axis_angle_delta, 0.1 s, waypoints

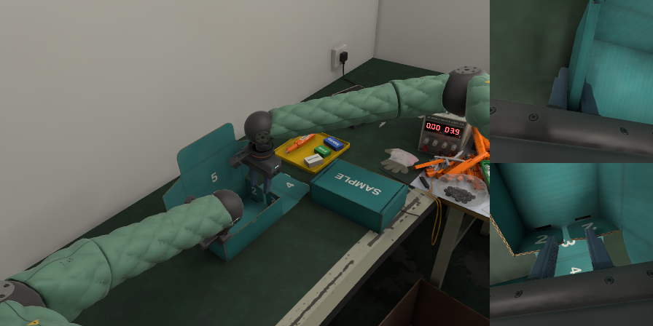R 845 -212 830, 12 1 -99, 99 11 12, 39. L 827 4 774, 49 4 -87, 9 -100 0, 11. Base. Camera 158 338 1557, 65 -48 -59, -65 -76 -10

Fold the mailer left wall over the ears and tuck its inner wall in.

right position: -0.2 0.0 -0.7; rotation: 0.14 0.99 -0.08 0.6; gripper: 4.0
left position: 0.1 0.1 -1.6; rotation: -0.26 -0.88 0.40 0.3; gripper: 0.9
base: 0.0 0.0 0.0
